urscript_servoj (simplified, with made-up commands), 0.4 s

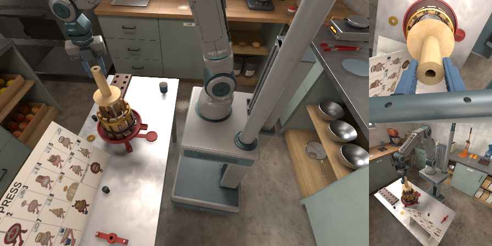R joints -10 12 -2 104 0 64 70, 504 71 410, 0 0 -100, -87 -48 0, 36. Torso joints 599. Base. Camera 101 567 840, 9 -60 -80, -99 -17 1
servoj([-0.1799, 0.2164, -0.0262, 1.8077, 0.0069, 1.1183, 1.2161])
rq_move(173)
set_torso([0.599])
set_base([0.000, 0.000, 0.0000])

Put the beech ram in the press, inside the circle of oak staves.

servoj([-0.1825, 0.2351, -0.0255, 1.8374, 0.0065, 1.0691, 1.2199])
rq_move(255)
set_base([0.000, 0.000, 0.0005])
